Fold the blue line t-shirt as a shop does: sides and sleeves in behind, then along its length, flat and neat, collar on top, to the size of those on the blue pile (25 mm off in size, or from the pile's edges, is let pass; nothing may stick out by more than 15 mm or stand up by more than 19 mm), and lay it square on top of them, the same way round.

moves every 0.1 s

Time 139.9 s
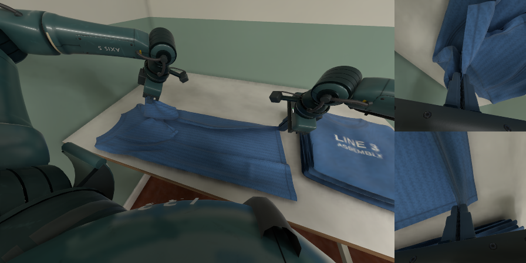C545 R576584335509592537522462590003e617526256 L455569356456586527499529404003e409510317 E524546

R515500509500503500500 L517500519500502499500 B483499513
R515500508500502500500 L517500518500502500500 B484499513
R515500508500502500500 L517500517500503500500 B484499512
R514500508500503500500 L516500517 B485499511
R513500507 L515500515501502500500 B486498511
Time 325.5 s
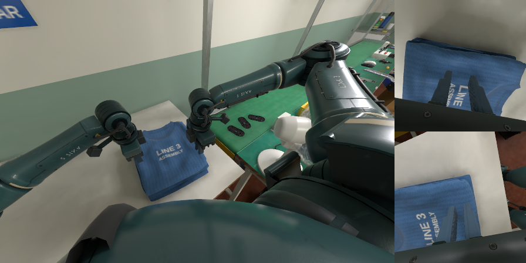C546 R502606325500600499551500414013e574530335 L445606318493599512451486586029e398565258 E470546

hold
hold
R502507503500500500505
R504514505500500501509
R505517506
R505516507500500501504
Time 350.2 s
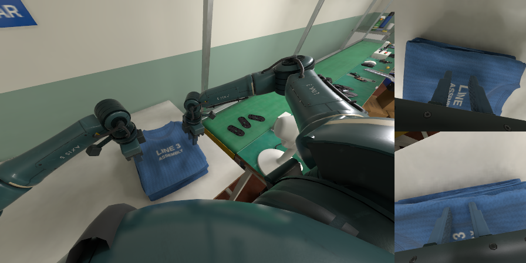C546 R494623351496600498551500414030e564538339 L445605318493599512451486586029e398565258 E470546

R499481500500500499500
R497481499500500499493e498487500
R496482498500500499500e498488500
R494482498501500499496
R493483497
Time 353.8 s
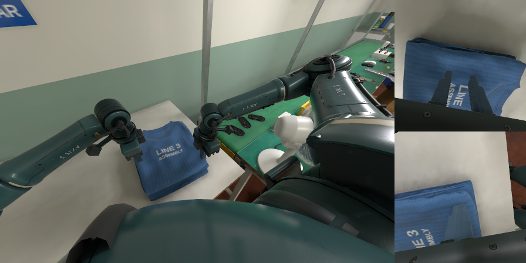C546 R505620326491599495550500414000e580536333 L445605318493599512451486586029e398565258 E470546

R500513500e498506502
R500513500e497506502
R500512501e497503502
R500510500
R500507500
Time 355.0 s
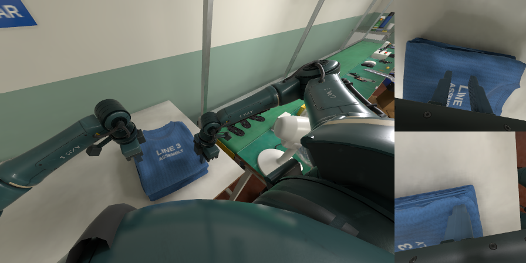C546 R505628326491599495550500414000e577539334 L445605318493599512451486586029e398565258 E470546

R502501499
R503501499
R503502498
R503502498
R504501498
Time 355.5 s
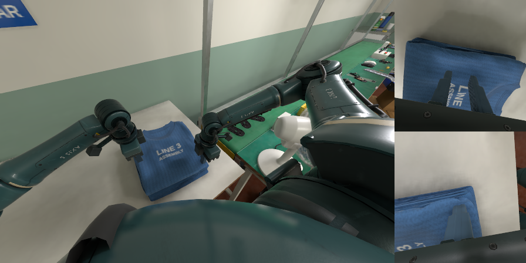C546 R506628325491599495550500414000e578539334 L445605318493599512451486586029e398565258 E470546

R505501497
R505501497
R504501497
R504501498
R504501498
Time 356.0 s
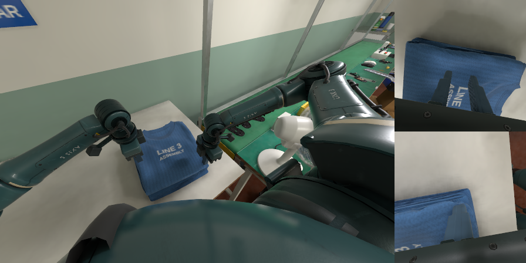C546 R508628324491599495550500414000e580539333 L445605318493599512451486586029e398565258 E470546

R503501498
hold
hold
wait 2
R500496500
R500491500
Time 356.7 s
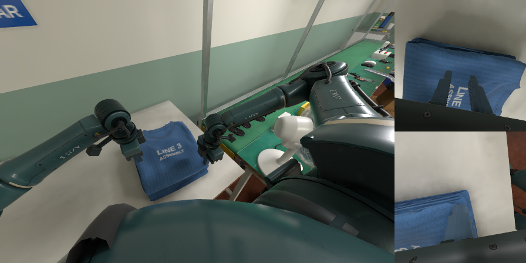C546 R509627324491599495550500414000e581539332 L445605318493599512451486586029e398565258 E470546

R500488500501500499500
R500488501
R500487501
R500487500500500499500
R499486500501500498500
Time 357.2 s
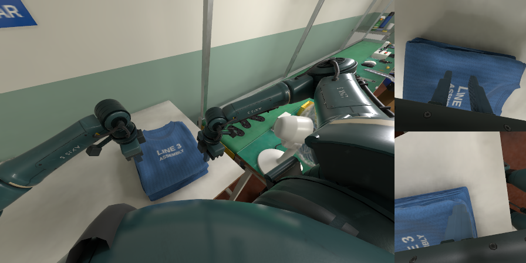C546 R509621324492600495550500414000e583537332 L445605318493599512451486586029e398565258 E470546

R497485500501500498500
R495485500501500498500
R493484501501500498500e490490504
R491483501502500497500e487487506
R490482501502500497500
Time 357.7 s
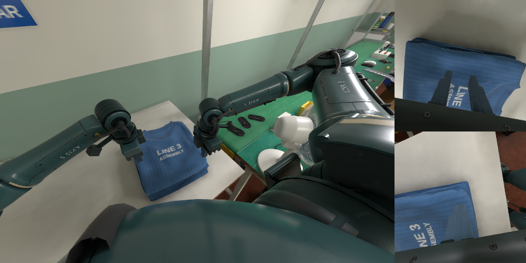C546 R506613324497600498550500414000e579532333 L445606318493599512451486586029e398565258 E470546

R488481501501500498500
R488482501501500498500
R492489500
R497497500500500499500
R500500500
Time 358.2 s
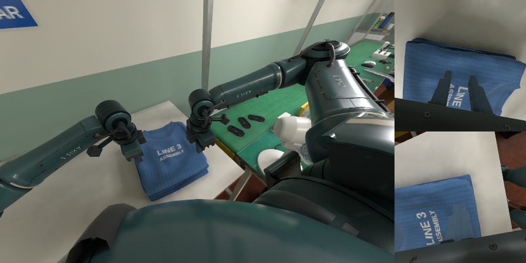C546 R502606324500600500550500414000e573529335 L445606318493599512451486586029e398565258 E470546

hold
R500500501
R495500509
R490500518
R488500522
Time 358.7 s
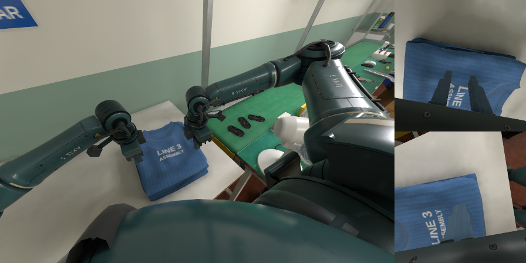C546 R499606329500600500550500414000e571529336 L445606318493599512451486586029e398565258 E470546

R487500522
R487500522
R488500522
R488500522e487499503
R487500522e485498503
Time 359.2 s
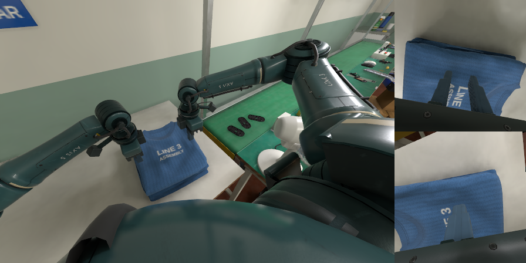C546 R492606341500600499551500414000e565529338 L445606318493599512451486586029e398565258 E470546

R487499522e485500503
R489499521e489499502
R493500513e494499501
Re497502501
hold
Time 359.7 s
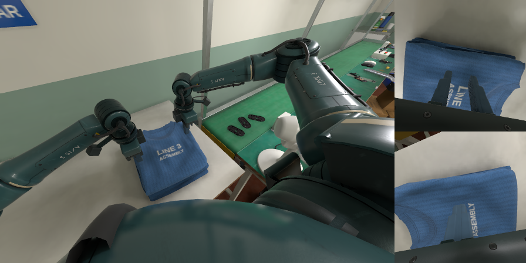C546 R488606348500600500551500414000e560529339 L445605318493599512451486586029e398565258 E470546

hold
hold
hold
R506502505497500505500
R511505511495500510500
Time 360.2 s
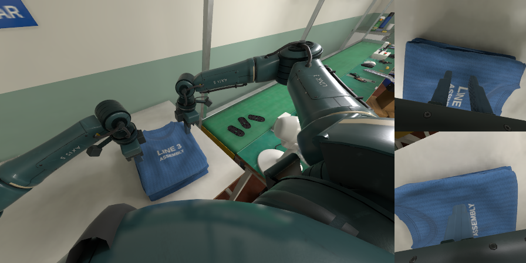C546 R490606350495600497550500414000e562530339 L445606318493599512451486586029e398565258 E470546

R513507513494500512500
R511507512493500513500
R509507510492500512500
R509507510493500512500
R509507509493500512500
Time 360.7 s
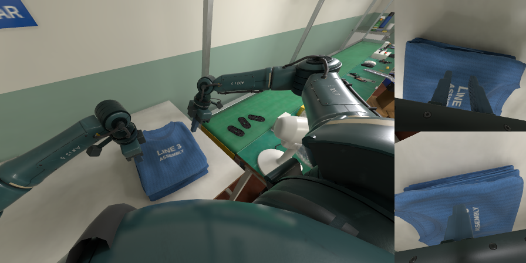C546 R495610356473595484550500414000e575537335 L445606318493599512451486586029e398565258 E470546

R509507508493500512500
R507508507493500512500
R506508507494500512500
R506508507494500512500
R505508506494500512500
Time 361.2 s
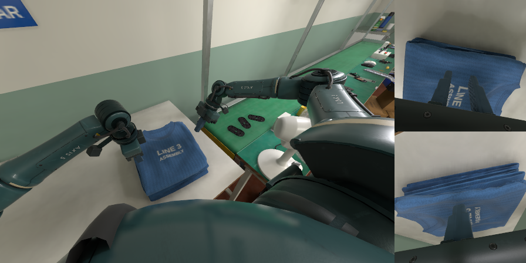C546 R498614360452584473550500414000e582544332 L445606318493599512451486586029e398565258 E470546

R504508505494500511500
R504509504494500511500
R504509504493500511500
R503510504493500511500
R502510503494500511500
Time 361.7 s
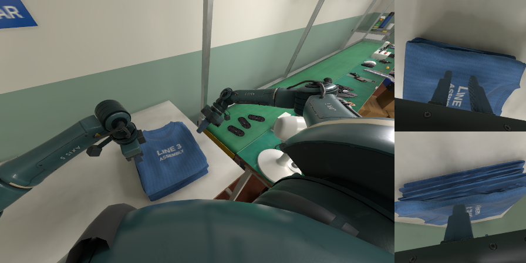C546 R500619362437568463550500413000e582551331 L445606318493599512451486586029e398565258 E470546

R502509502495500510500
R501506501497500507500
hold
hold
hold
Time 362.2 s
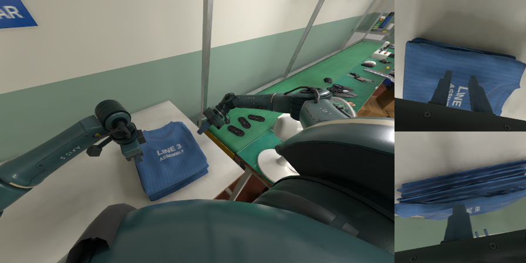C546 R501621362431561461550501413000e581555331 L445606318493599512451486586029e398565258 E470546

L504500501500507501500
L508500501500515502503
L509500501500518502500
L509500502499518502500
L510500502499519502500
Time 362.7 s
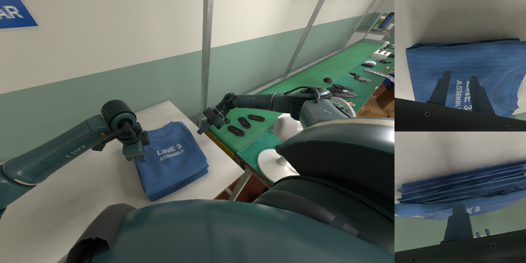C546 R501621362431561461550501413000e581555331 L449606319493599513477486596032e399563260 E470546

L511500501500519502500
L510500501500518502500
L510500501500518502500
L511501501499518502500
L511501501499518502500
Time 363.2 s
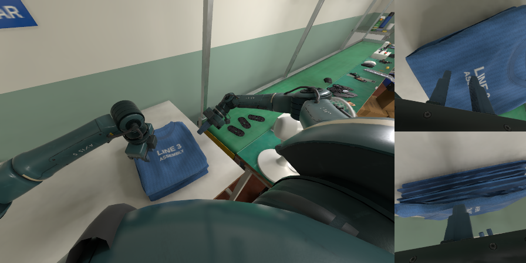C546 R501621362431561461550501413000e581555330 L455606319494599514512487598032e401561263 E470546

L510500501500518501500
L511500501500519501503
L512500501500518502500
L512501501499518502500
L511501500499518502500
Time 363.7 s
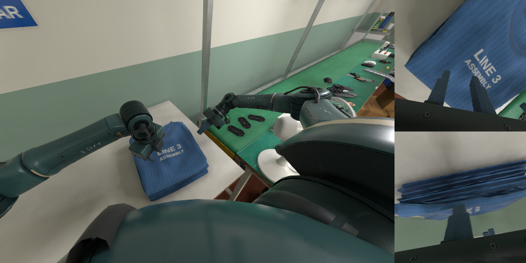C546 R501621362431561461550501413000e581555330 L461606320496599515545488589035e404560265 E470546

L511501501500518502500
L512500501500518502500
L512500501500518502500
L512501500500518502500
L513501500499518502503
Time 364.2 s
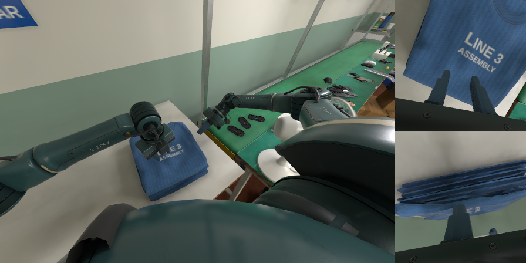C546 R501621362431561461550501413000e581555330 L467607320498599516572491568035e407558268 E470546

L513501500499518502500
L513501501500519502500
L513501501500519502500
L514501500500518502500
L515501500501517502500
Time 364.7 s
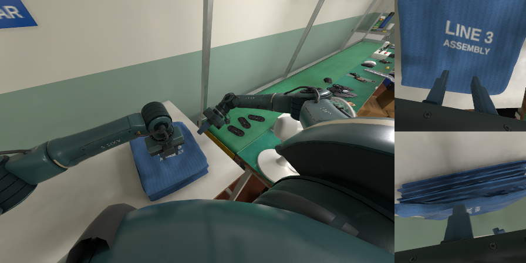C546 R501621362431561461550501413000e581555330 L475607320499599516592494540038e411556271 E470546

L516501500501518502500
L517502499501518502500
L518502499501518502500
L519502499501518503500
L519502499501518503503
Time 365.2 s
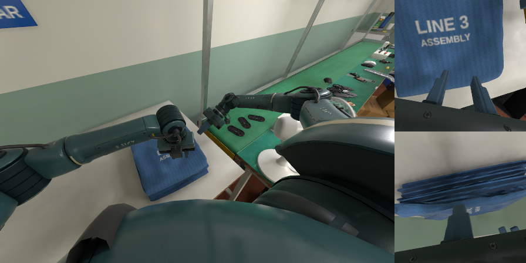C546 R501621362431561461550501413000e581555330 L484608320500598518600499507038e417555275 E470546

L519503499501518502500
L519503499500518502500
L519504499500518503500
L519504499501518503500
L519504498501518502500
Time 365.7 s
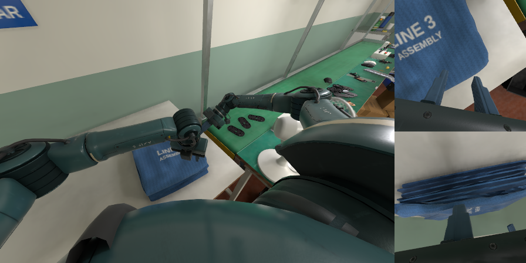C546 R501621362431561461550501413000e581555330 L494610319501598518597503476041e425554278 E470546

L518504499501517502500
L517505499501518502500
L516505500501518502500
L514505500501518503500
L513505500501518503503
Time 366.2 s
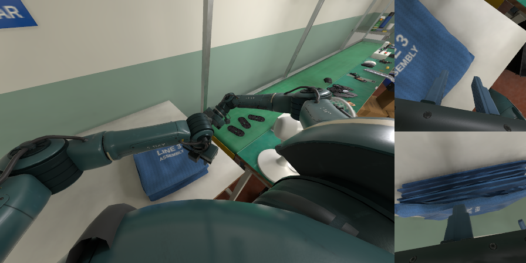C546 R501621362431561461550501413000e581555330 L502613319503598519583508445041e432553280 E470546

L512506501500518502500
L510507501500518502500
L507507502501518502500
L506507502501517502500
L504511503501513502500
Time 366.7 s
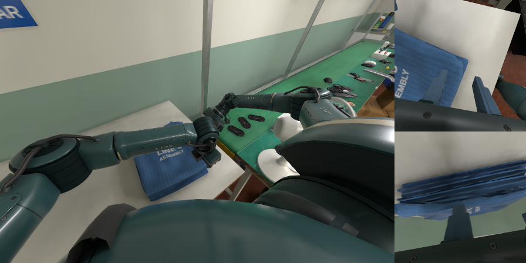C546 R501621362431561461550501413000e581555331 L508617320505598519558512420044e436553280 E470546

L503515503500508502500
L502517502500506501500
L502517502501505501500
L501514501501503500500
L500512500500501500500
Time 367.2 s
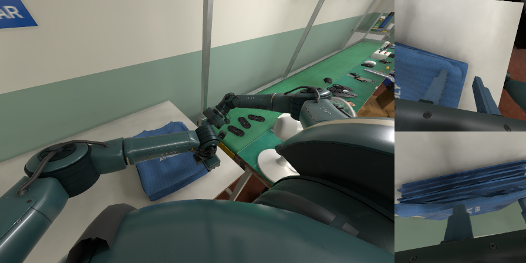C546 R501621362431561461550501413000e581555330 L509625321505598519550514415044e439557280 E470546

L499510500
L500508500
L500507500
L500505500
hold
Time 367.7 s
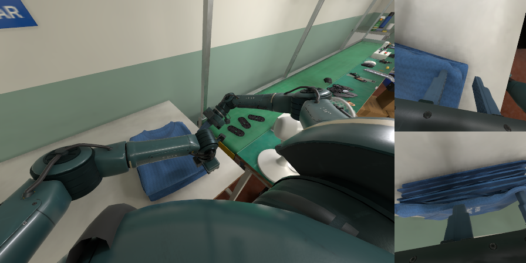C546 R501621362431561461550501413000e581555331 L508629321505598519550514415044e439559280 E470546

L500501500
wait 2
L499501501500500500495
L499501502501500501491
L498500503
L499500502501500501495
L499500502502500501500
